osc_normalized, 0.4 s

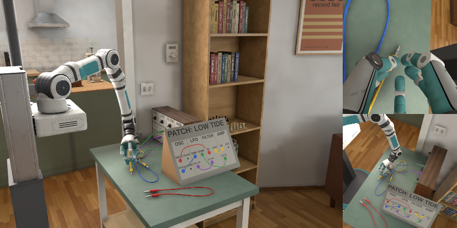R 425 74 61, -27 -67 -70, -81 55 -21, 22, tips 0 -14 146, 16 -5 147, 10 13 146, -16 22 147, -25 -9 147. Base. Camera -113 -1311 735, 48 83 -27, 86 -50 -1

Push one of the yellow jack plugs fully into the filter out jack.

[-0.035, -0.085, -0.146, -0.005, -0.001, -0.024, 0.72, 0.000, 0.000, 0.000, 0.000, 0.000, 0.000, 0.000, 0.000, 0.000, 0.000, 0.000, 0.000, 0.000, 0.000, 0.000, 0.000, 0.000, 0.000]
